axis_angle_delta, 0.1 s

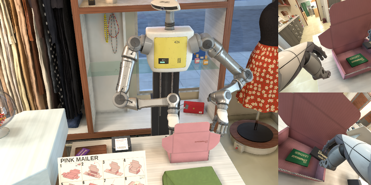R 498 -6 123, 0 -1 -100, 100 -10 1, 30, tips 15 27 134, 24 73 135, 6 73 135, -12 73 131. L 463 239 132, 2 -34 -94, -99 -12 3, 49, tips 13 -18 134, 25 -84 135, 7 -84 135, -12 -85 132. Base. Camera 1850 -230 1118, -89 1 -45, 2 100 -3

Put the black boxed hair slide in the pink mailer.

right position: 0.0 4.8 -1.0; rotation: 0.07 -0.02 1.00 5.5; gripper: 1.5; thumb: 0.1 3.7 -1.4; index: -0.2 -2.0 -0.7; middle: 0.0 -1.1 -0.4; ring: 0.0 -0.6 -0.2
left position: 0.0 0.0 0.0; gripper: 5.0; thumb: 0.0 0.0 0.0; index: 0.0 0.0 0.0; middle: 0.0 0.0 0.0; ring: 0.0 -0.1 0.0
base: 0.0 0.0 0.0
